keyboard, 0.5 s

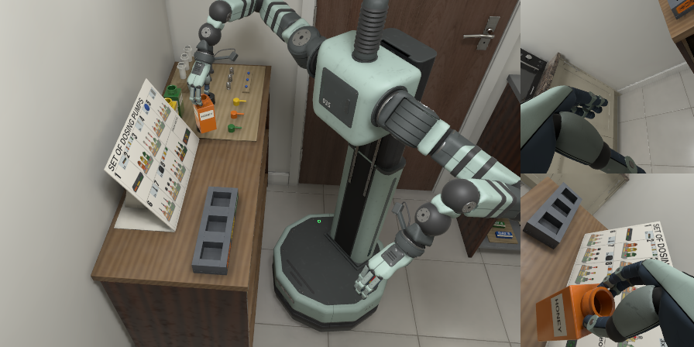R -187 833 1116, 0 100 0, -45 0 -89, 30, tips 13 18 104, 20 61 105, 5 60 105, -9 36 47. L 265 875 491, -1 100 -1, 87 1 50, 81, tips 13 10 103, 18 -89 104, 3 -89 105, -11 -90 102. Base. Camera 1067, 0 73 69, 100 0 0

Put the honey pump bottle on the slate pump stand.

R> d12 f12 s119 e2 x14 L> a1
